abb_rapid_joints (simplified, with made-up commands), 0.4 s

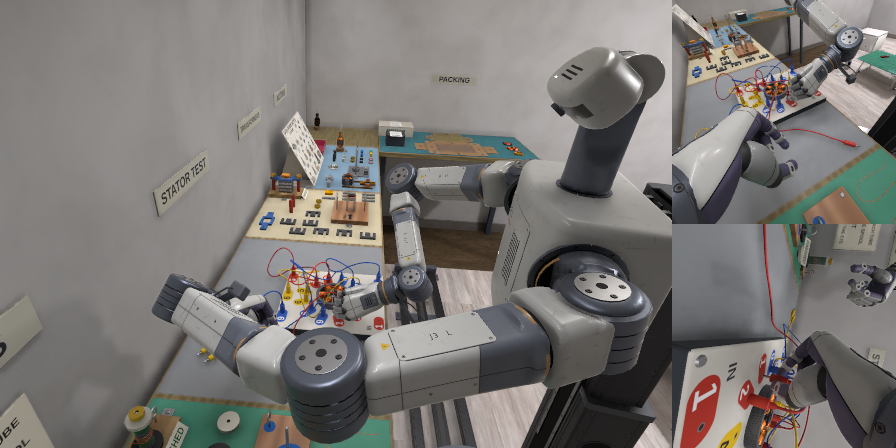R joints 72 32 -123 125 -12 -86 48, 469 -104 57, 67 -46 -59, 58 82 2, 1, tips 17 35 124, 16 57 125, 7 45 64, -10 43 56, -22 42 51. L joints 81 28 -91 55 132 -88 -57, 554 135 157, -50 0 -87, 0 100 0, 9, tips 16 -30 124, 15 -64 125, 7 -43 74, -10 -41 66, -21 -39 60. Torso joints 719. Base. Camera 300 658 744, 21 -85 -48, -97 -25 3
T_ROB_R: MoveAbsJ [71.9,31.7,-122.6,124.6,-11.5,-86.1,48.0], v10, fine, tool0;
T_ROB_R: g_MoveTo 1.1;
T_ROB_R: Set_thumb [17.1,34.6,124.1];
T_ROB_R: Set_index [16.1,56.8,125.4];
T_ROB_R: Set_middle [6.9,44.6,63.7];
T_ROB_R: Set_ring [-10.0,43.4,55.9];
T_ROB_R: Set_little [-21.8,41.6,50.9];
T_ROB_L: MoveAbsJ [80.7,28.1,-90.7,55.3,132.0,-88.2,-56.6], v10, fine, tool0;
T_ROB_L: g_MoveTo 8.6;
T_ROB_L: Set_thumb [15.6,-30.0,124.1];
T_ROB_L: Set_index [15.4,-63.7,125.3];
T_ROB_L: Set_middle [6.7,-43.4,74.4];
T_ROB_L: Set_ring [-9.9,-40.6,65.6];
T_ROB_L: Set_little [-21.3,-39.1,59.6];
Set_torso [718.9];
Set_base [0.0,0.0,0.0];

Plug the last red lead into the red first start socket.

T_ROB_R: MoveAbsJ [71.3,31.9,-122.7,124.0,-11.9,-85.2,48.6], v20, fine, tool0;
T_ROB_R: g_MoveTo 0.0;
T_ROB_R: Set_thumb [17.9,41.8,122.0];
T_ROB_R: Set_index [17.1,49.7,123.1];
T_ROB_R: Set_middle [6.8,44.7,63.3];
T_ROB_R: Set_ring [-10.3,42.9,56.0];
T_ROB_R: Set_little [-21.4,41.6,51.0];
T_ROB_L: MoveAbsJ [80.7,28.0,-90.7,55.1,132.0,-88.3,-56.7], v10, fine, tool0;
T_ROB_L: g_MoveTo 8.9;
T_ROB_L: Set_thumb [15.5,-30.0,124.0];
T_ROB_L: Set_middle [6.6,-43.5,74.6];
T_ROB_L: Set_ring [-9.9,-40.6,65.7];
T_ROB_L: Set_little [-21.1,-39.2,60.0];
Set_base [-0.1,0.0,0.0];
